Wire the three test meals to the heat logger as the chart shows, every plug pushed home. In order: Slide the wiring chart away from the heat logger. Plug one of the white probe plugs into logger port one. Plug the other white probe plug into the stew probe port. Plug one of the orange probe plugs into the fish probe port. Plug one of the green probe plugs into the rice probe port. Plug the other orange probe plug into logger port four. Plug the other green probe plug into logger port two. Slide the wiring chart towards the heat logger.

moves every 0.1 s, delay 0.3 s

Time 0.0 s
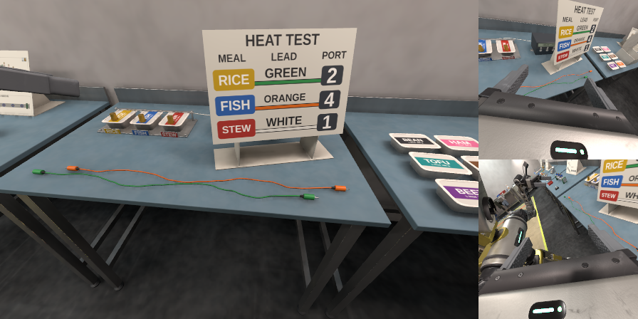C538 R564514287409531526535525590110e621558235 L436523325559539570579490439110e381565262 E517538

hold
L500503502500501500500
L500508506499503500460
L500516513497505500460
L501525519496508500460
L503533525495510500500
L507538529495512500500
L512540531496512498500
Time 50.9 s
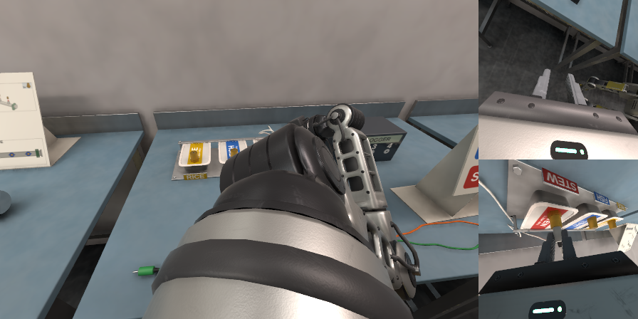C538 R527584379442562553432500426015e560588289 L358582208503577564596480520032e421558146 E423538

hold
hold
R499503500499500500517
hold
hold
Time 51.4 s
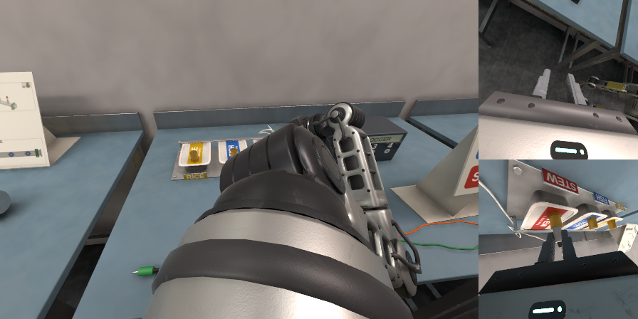C538 R527584379443563552433500426015e561588290 L358582207503577564596480520032e421558146 E423538

hold
R502499498 L501499503
R504497496 L503497508
R508494493 L506494514500501501500
R513489490500499500500 L508491518501501502500
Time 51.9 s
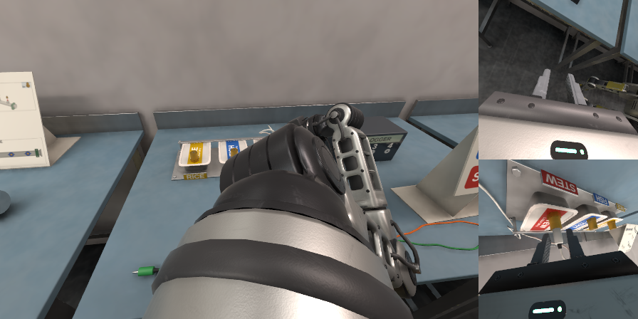C538 R527584378442564551433499426032e561588289 L358582207503577564596480520032e421558145 E423538

R515481488502498499500 L508491519501501502500
R514473487504497498500 L507493516
R508464488507495497500 L504496511500501501500
R501456491510492496500e511487509
R492453494512491496500e509488516
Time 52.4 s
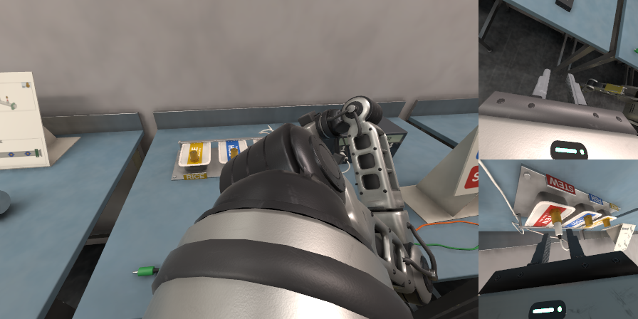C538 R533577373442563552434501425032e563585287 L362578216502576565597482518032e421558147 E423538

R482455497514490497500
R472459500515489497500
R465463502516489498500
R462465502515489498500 L500500500
R463466500515489496500
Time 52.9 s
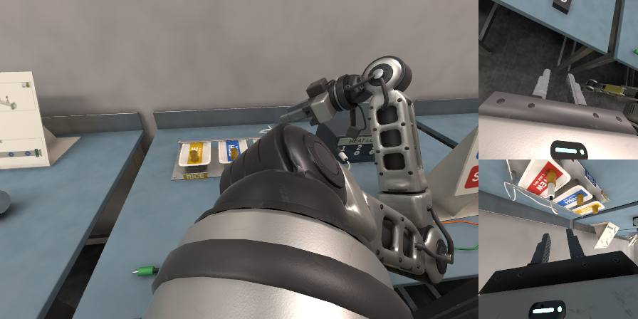C538 R529554370438556555447522418032e569579292 L362578218502576564597483518032e420558147 E423538

R468465494514489494500
R474463487514489493500e496486533
R482465482513491493500e491490534
R489470479512493494500e495489524 L500500500
R494478480510495495500
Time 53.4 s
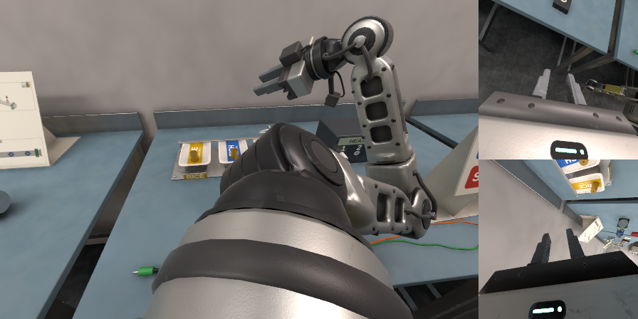C538 R510535369431547555468548419032e570572306 L362578217502576564597483518032e420558147 E423538

R497486485508498497500
R498493491504499499500
hold
hold
hold
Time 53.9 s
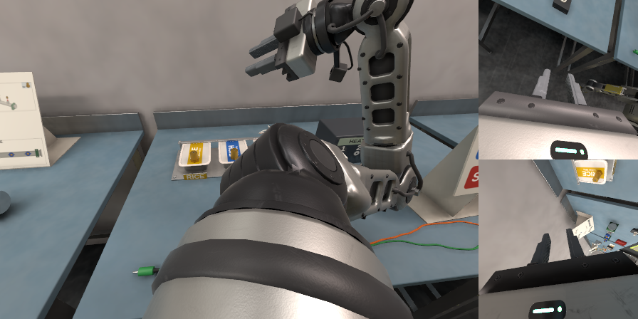C538 R506522359430542557480566427032e568566317 L362578217502576565597483518032e421558147 E423538

B499500497
B496500488
R501500500 B491500474
R502500500 L501500501 B486501460
R503500500 B481501449
L501500501 B477501440
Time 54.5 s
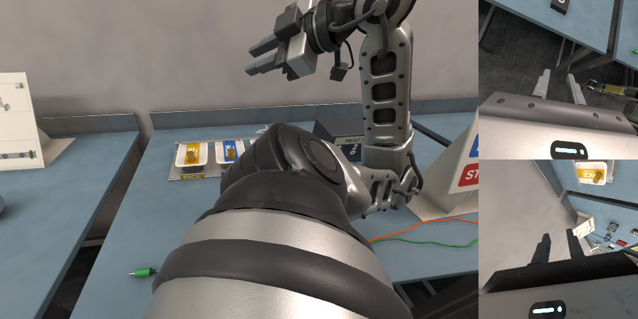C538 R505522359430542557481566427032e567566318 L363578217502576565597483518032e421558147 E423538

B475501432
R501500500 L500499501 B474502427
B473502426
B473502427
B474502430
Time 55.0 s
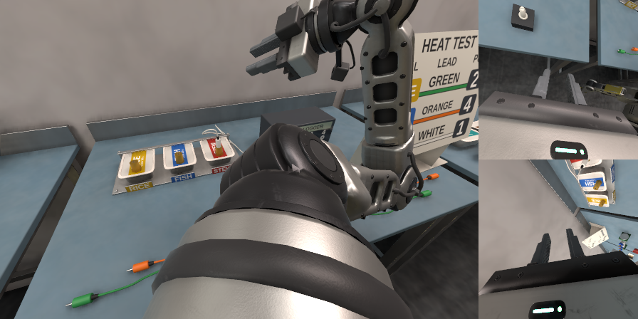C538 R506522359430542557480565427032e564566319 L363578218502576564597483518032e421559145 E423538

B477501436
B480501445
B484501456
R499500500 L500500499 B489501468
B494500482
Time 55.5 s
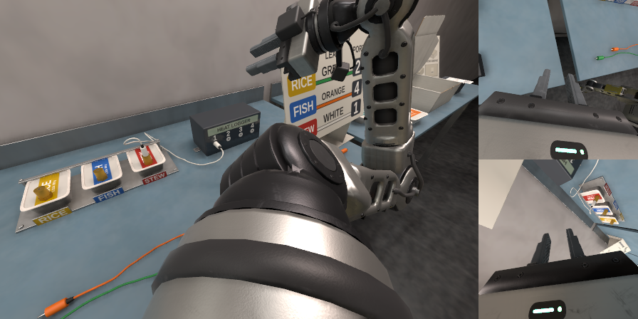C538 R506522359429542557480566427032e565566318 L362578218502576564597483518032e421558146 E423538

R498500500 L499501499 B498500492
R498500500 L499501498 B500500490
B500500479
L501500501 B499500465
B499500453
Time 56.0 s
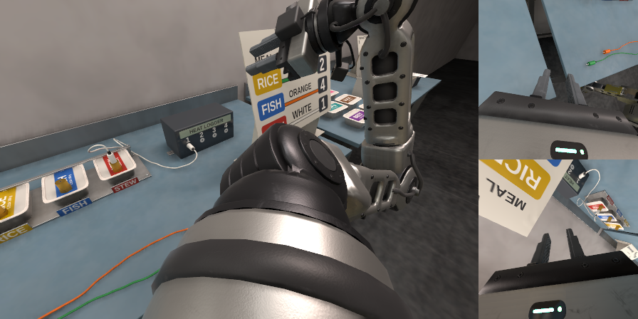C538 R506522359429542557480566427032e568566317 L362578218502576564597483518032e421558147 E423538

R501500500 L500500502 B499500443
R501500500 B499500435
L500500501 B499500429
B499500426
B500500424
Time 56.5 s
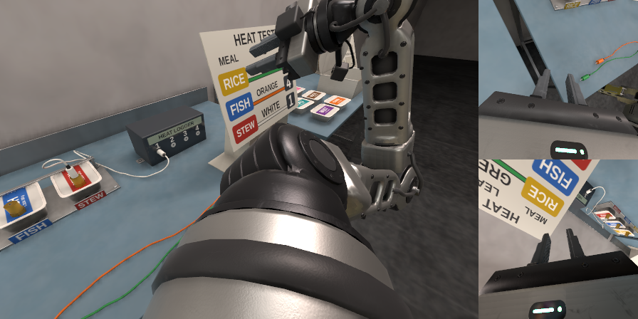C538 R506522359430542557480566427032e566566319 L362578218502576565597483518032e423558145 E423538

B500500425
B499500428
B499500433
B499500441
B499500450
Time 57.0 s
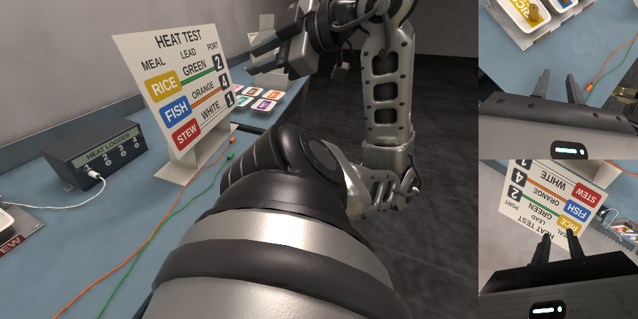C538 R506522359430542557480566427032e566566319 L363578218502576564597483518032e423558145 E423538

L500500499 B500500461
B500500474
R499500500 B500500487
R498500500 L500500498
hold
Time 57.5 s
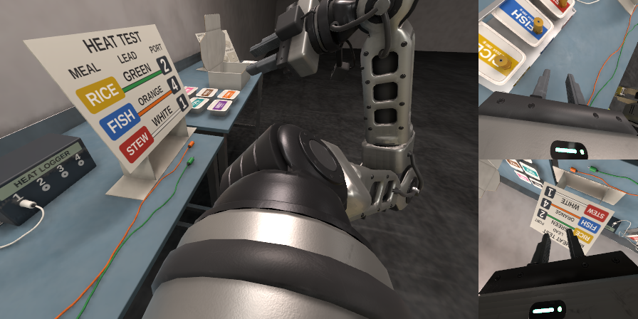C538 R506522359429542557480565427032e567566318 L362578218502576564597483518032e421558147 E423538

hold
hold
hold
L500500500 E507500
E526500
E553500
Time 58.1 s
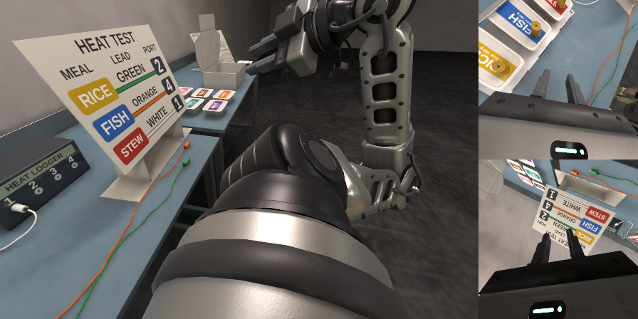C538 R505522359430542557480566427032e568566317 L363578217502576564597483518032e421558147 E423538

E584500
E612500
E635500
E652500
E661500
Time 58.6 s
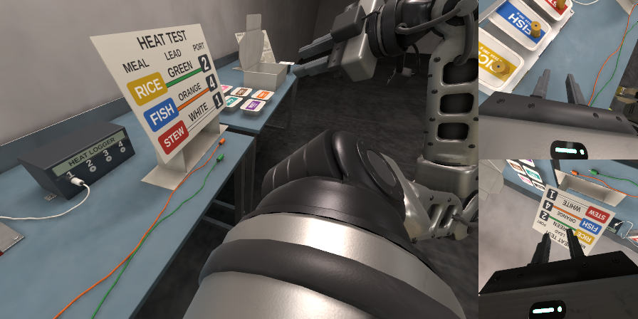C538 R536522353445542572463566434032e587566298 L364578251517576562598483494032e403558169 E437538

E663500
E655500
E641500
E618500
E591500
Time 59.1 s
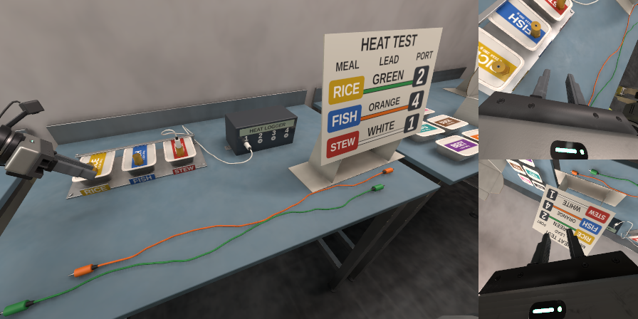C538 R616522286517542589427566482032e609566211 L423578344557576529562483423032e389558260 E484538

E558500
hold
hold
hold
hold
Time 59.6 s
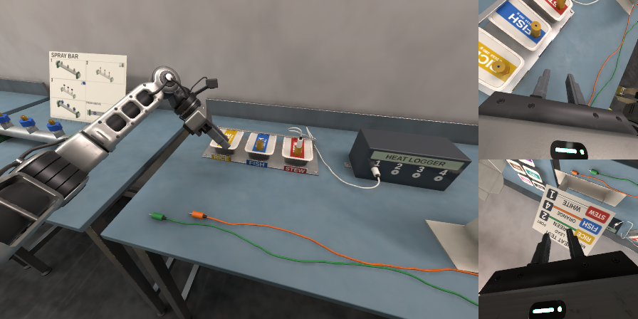C538 R628522217560542568428566523032e584566157 L494578367564576495513483402032e421558313 E516538

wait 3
L499499497500502499500
L497497494501504498506
L494495488502507497500
L492492483503511495503
L490489478503514494500
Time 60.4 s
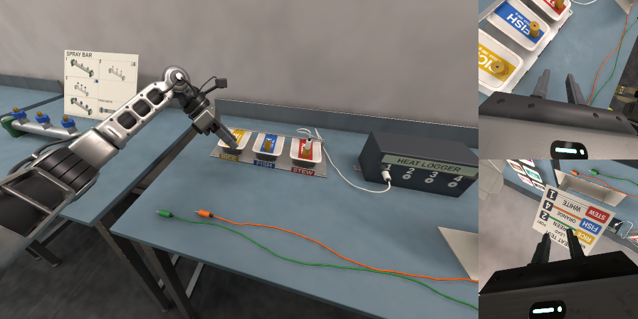C538 R628522214562542566429566525032e582566155 L497577366565576492508483402032e423559314 E517538

L489487474503516493500
L487485472503517493500
L485483470503517493500
L485479467503517493500
L485476465503517494500
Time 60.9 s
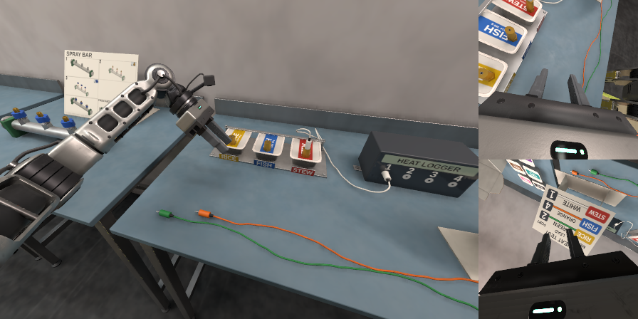C538 R628522214562542566429566525032e582566155 L492572355569569481484489402040e416560311 E517538

L490474461501515495500
L497473458499513496500
L506474455498511497500
L514475454497509498500
L518475455496506500500
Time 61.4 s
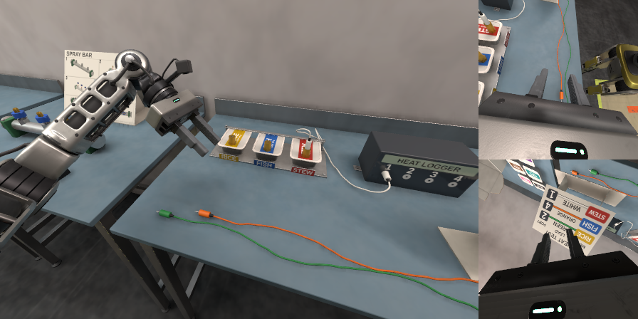C538 R628522214562542566429566525032e582566155 L485561339569563465457497410040e409559307 E517538

L520474455494503502500
L521473456493501503500
L522472458493500504500
L522472459493498506500
L523472459493496508500
